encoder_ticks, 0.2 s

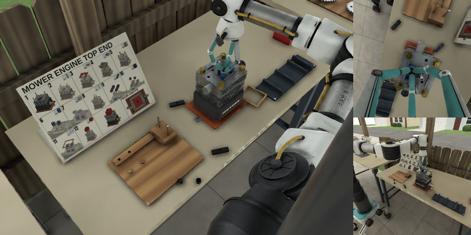R joints 57 91 -53 98 90 -92 27, 420 -647 233, 0 -1 -100, 94 -33 1, 9, tips 0 -12 200, 9 5 198, -9 5 198. Torso joints 400. Base. Camera 8 103 1024, 40 -48 -79, -77 -64 0
2693,3080,1440,3164,3072,1001,2350,9,0,-12,200,9,5,198,-9,5,198,400,0,0,2048

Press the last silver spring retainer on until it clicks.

2681,3077,1430,3159,3070,1020,2347,13,0,-12,200,12,7,200,-11,7,200,400,0,0,2048
